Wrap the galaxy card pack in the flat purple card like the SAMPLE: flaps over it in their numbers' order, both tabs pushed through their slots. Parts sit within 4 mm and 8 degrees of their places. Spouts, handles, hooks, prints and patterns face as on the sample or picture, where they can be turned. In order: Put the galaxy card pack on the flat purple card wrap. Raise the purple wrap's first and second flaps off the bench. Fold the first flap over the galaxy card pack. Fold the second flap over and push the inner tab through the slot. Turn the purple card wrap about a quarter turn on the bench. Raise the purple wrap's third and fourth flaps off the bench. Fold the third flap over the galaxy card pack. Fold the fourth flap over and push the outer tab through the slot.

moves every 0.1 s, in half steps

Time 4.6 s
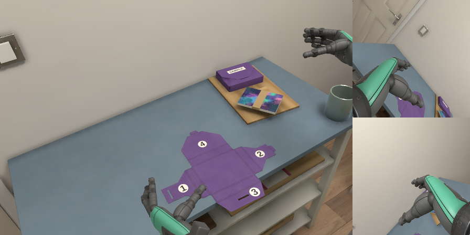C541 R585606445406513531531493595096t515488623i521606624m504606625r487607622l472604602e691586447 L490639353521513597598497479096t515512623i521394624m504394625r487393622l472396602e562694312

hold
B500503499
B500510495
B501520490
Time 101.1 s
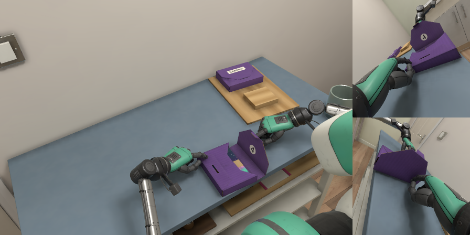C541 R561702438464593498407464497000t532578595i528608622m505541564r490538559l478537554e672660399 L498699415529591529435541436000t533422594i528391622m505460564r490463559l478463554e485684309

R482482491
R477478488i501503499
R470478487i501504499
R469482486
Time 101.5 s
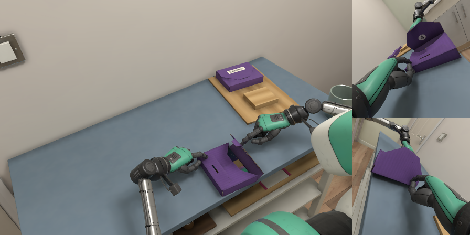C541 R556697436464593498407464497000t532578595i529610622m505541564r490538559l478537554e669659401 L497700415529591529435541436000t533422594i528390621m505460564r490463559l478463554e485684309

R469490486i501504499
R470498487
R470504487i501503499e483500509
R477504488i501503499
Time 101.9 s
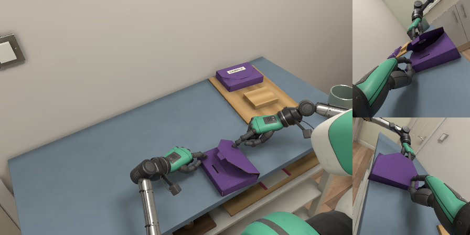C541 R550697433464593498407464497000t532578595i529613621m505541564r490538559l478537554e666660403 L497699415529591529435541436000t533422594i528390621m505460564r490463559l478463554e485684309

R484504492i501502499 Li500509503
R490506497
hold
Ri500499500
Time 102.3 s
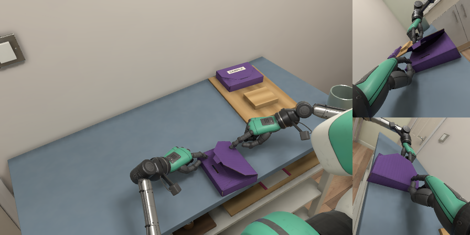C541 R549698433464593498407464497000t532578595i530614620m505541564r490538559l478537554e665660403 L497700415529591529435541435000t533422594i529390621m505460564r490463559l478463554e485684309

R500502500 Li499509504
Ri500498500
Ri499496501
Ri499495501 Li499508503
hold
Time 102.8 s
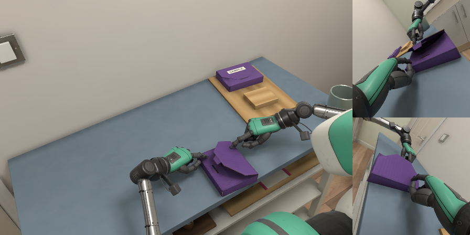C541 R549698432464593498407464497000t532578595i529612620m505541564r490538559l478537554e665660403 L497699415529591529435541435000t533422594i529389622m505460564r490463559l478463554e485684309

hold
hold
hold
R503508502 Li499508502
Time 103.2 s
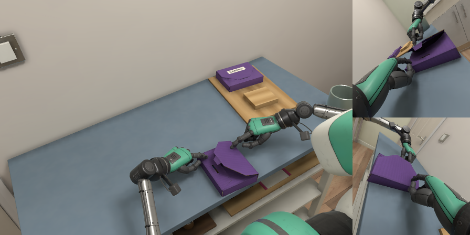C541 R549698432464593498407464497000t532578595i528611620m505541564r490538559l478537554e665660403 L497699415529591529435541436000t533422594i529389622m505460564r490463559l478463554e485684309

R505512503
R502510504i501498501
Ri500495503 Li499510502
hold
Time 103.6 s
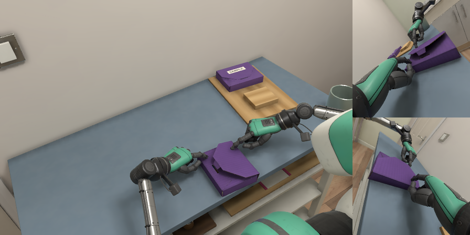C541 R549699433464593498407464497000t532578595i529611621m505541564r490538559l478537554e665661403 L497700415529591529435541435000t533422594i529390621m505460564r490463559l478463554e485684309

hold
Ri500495502 Li499511503
hold
hold
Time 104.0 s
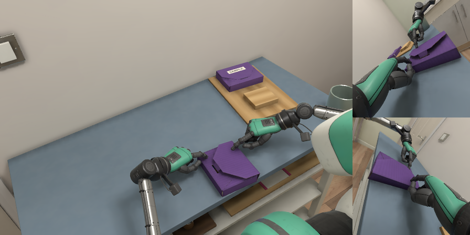C541 R549699433464593498407464497000t532578595i529609622m505541564r490538559l478537554e665661403 L497700415529591529435541435000t533422594i529390621m505460564r490463559l478463554e485684309

R500502500
Li499511504
Ri500498501
R499500502
R499498502i500498500 Li499510504
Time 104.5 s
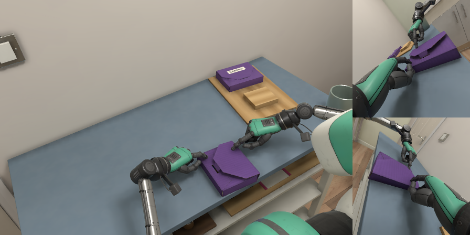C541 R549699433464593498407464497000t532578595i529609622m505541564r490538559l478537554e665661403 L497699415529591529435541435000t533422594i529391621m505460564r490463559l478463554e485684309

R497498501i500499500
Ri500499500
R498500499 Li499509503
hold
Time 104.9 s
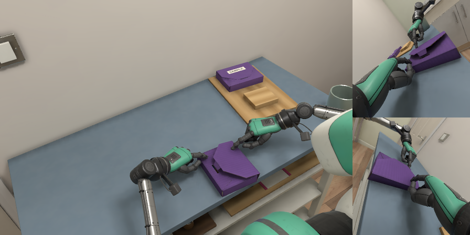C541 R549699433464593498407464497000t532578595i529609622m505541564r490538559l478537554e665661403 L497699415529591529435541436000t533422594i529390622m505460564r490463559l478463554e485684309

Ri500499500
Li499508502
R499502502i499500500
R499504502i500500501
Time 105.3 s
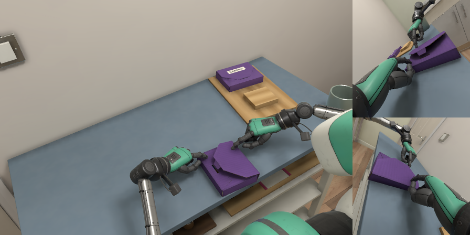C541 R549699433464593498407464497000t532578595i529609621m505541564r490538559l478537554e665661403 L497700415529591529435541436000t533422594i529390621m505460564r490463559l478463554e485684309

R500506500i500499500 Li499509503
R497504501i500499500
R496504500i500499500
R496502500
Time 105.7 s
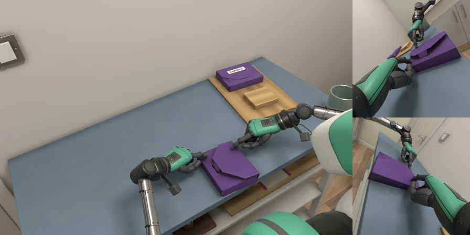C541 R549699433464593498407464497000t532578595i529610621m505541564r490538559l478537554e665661403 L497700415529591529435541435000t533422594i529390621m505460564r490463559l478463554e485684309

hold
hold
Ri500498501 Li499510503
R499498502
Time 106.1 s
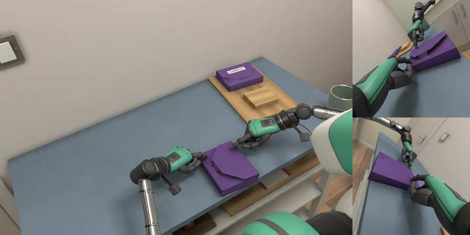C541 R549699433464593498407464497000t532578595i529610621m505541564r490538559l478537554e665661403 L497700415529591529435541435000t533422594i529390621m505460564r490463559l478463554e485684309

R501498503
R505498503
hold
hold
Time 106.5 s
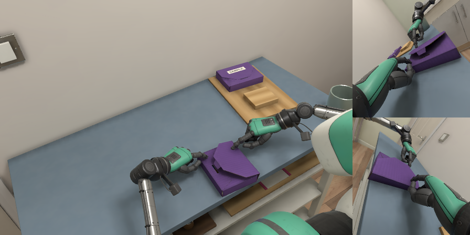C541 R549699433464593498407464497000t532578595i529610621m505541564r490538559l478537554e665661403 L497699415529591529435541436000t533422594i529390621m505460564r490463559l478463554e485684309

hold
R499504502
R499506502
R497506501
R494504499
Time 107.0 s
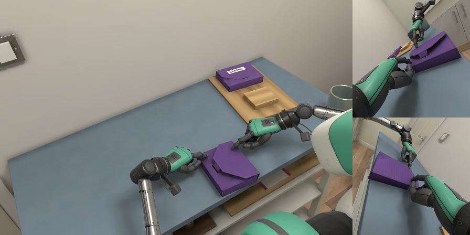C541 R549699433464593498407464497000t532578595i529610621m505541564r490538559l478537554e665661403 L497699415529591529435541435000t533422594i529390621m505460564r490463559l478463554e485684309

hold
R497502501
hold
hold
R496502500
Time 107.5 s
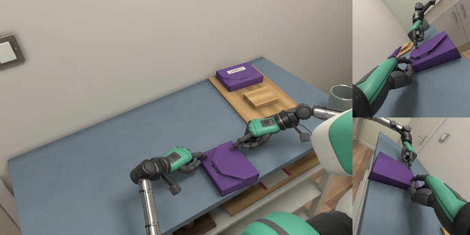C541 R549700433464593498407464497000t532578595i529610621m505541564r490538559l478537554e665661403 L497699415529591529435541435000t533422594i529390621m505460564r490463559l478463554e485684309

R491500499
R489500498
R490500497i499499500 Li500509503
R490502497
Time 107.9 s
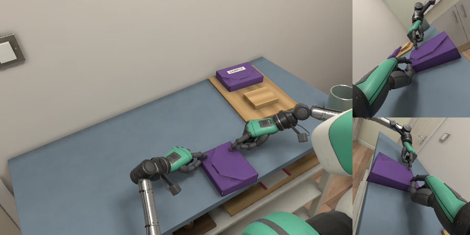C541 R547699432464593498407464497000t532578595i528608622m505541564r490538559l478537554e663661403 L497699415529591529435541435000t533422594i529390621m505460564r490463559l478463554e485684309

R490502497
R494504499 Li499509503
R496506500
R497508498i501501500
